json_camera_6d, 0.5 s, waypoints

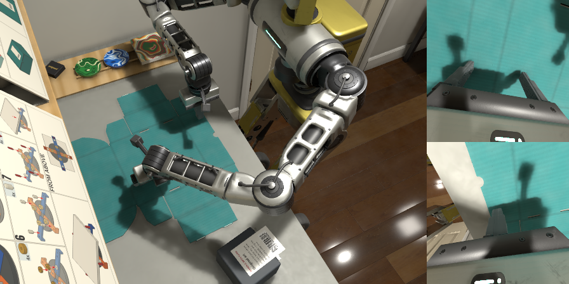R -43 -87 1256, -2 56 83, -89 37 -27, 0. L -173 95 1153, -19 24 95, 89 -38 27, 100. Base. Camera 1037, 2 -56 -83
{"right": {"position": [-0.043, -0.087, 1.256], "rotation": [0.456, 0.739, -0.496, -0.890, 0.368, -0.270], "gripper": 0.000}, "left": {"position": [-0.173, 0.095, 1.153], "rotation": [-0.425, -0.893, 0.146, 0.886, -0.377, 0.271], "gripper": 0.100}, "base": [0.000, 0.000, 0.000]}

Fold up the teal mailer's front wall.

{"right": {"position": [0.008, -0.061, 1.279], "rotation": [0.464, 0.736, -0.493, -0.886, 0.374, -0.274], "gripper": 0.000}, "left": {"position": [-0.173, 0.109, 1.173], "rotation": [-0.424, -0.894, 0.144, 0.885, -0.376, 0.274], "gripper": 0.100}, "base": [0.000, 0.000, 0.000]}
